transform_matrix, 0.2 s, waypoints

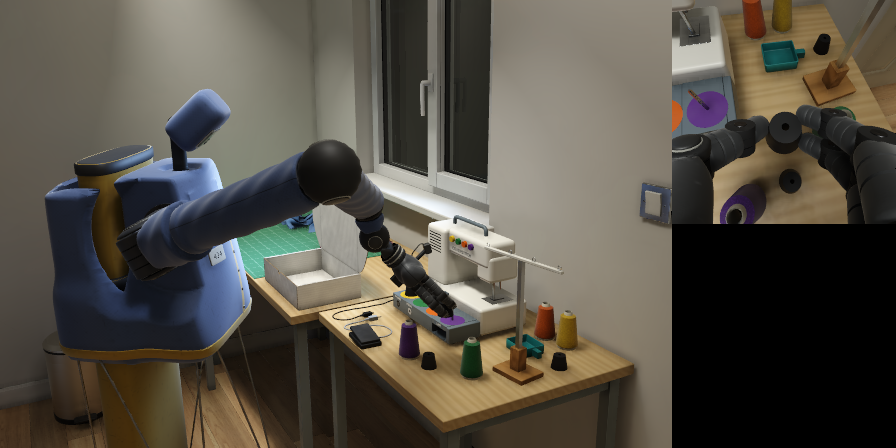R 735 35 165, 64 22 -74, 33 -94 1, 26, tips 0 -26 177, 15 21 178, -15 26 178. Camera 835 -1647 858, -21 94 -27, 98 21 -4
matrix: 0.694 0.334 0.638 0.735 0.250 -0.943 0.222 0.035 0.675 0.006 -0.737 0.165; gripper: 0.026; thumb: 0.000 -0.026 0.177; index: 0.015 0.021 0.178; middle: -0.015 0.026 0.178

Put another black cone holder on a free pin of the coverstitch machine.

matrix: 0.675 0.404 0.618 0.720 0.298 -0.915 0.272 0.085 0.675 0.000 -0.738 0.170; gripper: 0.011; thumb: 0.000 -0.019 0.175; index: 0.015 0.017 0.177; middle: -0.015 0.021 0.177
